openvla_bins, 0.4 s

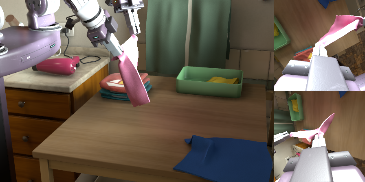R -61 -122 1205, 44 59 68, -10 78 -61, 3. L -8 -208 1381, 24 97 1, -81 20 -55, 6. Base. Camera 1383, -1 -94 -34

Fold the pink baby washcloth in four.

121 127 129 130 127 130 1 121 127 129 131 128 129 10 128 128 128
